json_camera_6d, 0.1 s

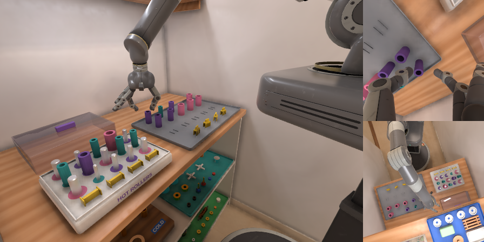R -177 -68 821, -4 82 57, -99 4 -13, 51, tips 0 -38 176, 30 123 158, 0 36 178, -30 124 157. Base. Camera 392, -2 -90 -43
{"arm": {"position": [-0.177, -0.068, 0.821], "rotation": [0.130, 0.571, -0.810, -0.991, 0.039, -0.131], "gripper": 0.051, "thumb": [0.000, -0.038, 0.176], "index": [0.030, 0.123, 0.158], "middle": [0.000, 0.036, 0.178], "ring": [-0.030, 0.124, 0.157]}, "base": [0.000, 0.000, 0.000]}

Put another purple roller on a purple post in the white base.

{"arm": {"position": [-0.169, -0.072, 0.846], "rotation": [0.129, 0.576, -0.807, -0.991, 0.037, -0.132], "gripper": 0.051, "thumb": [0.000, -0.038, 0.176], "index": [0.030, 0.125, 0.156], "middle": [0.000, 0.036, 0.178], "ring": [-0.030, 0.125, 0.157]}, "base": [0.000, 0.000, 0.000]}
